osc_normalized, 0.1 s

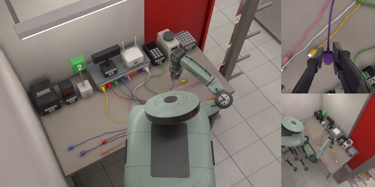R 621 -74 96, 8 -2 -100, 27 96 0, 20. Base. Camera -577 99 1771, 54 2 -84, 3 -100 -1

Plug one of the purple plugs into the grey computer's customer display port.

[0.035, 0.101, -0.005, -0.008, 0.007, 0.098, 1.00, 0.000, 0.000, 0.000]
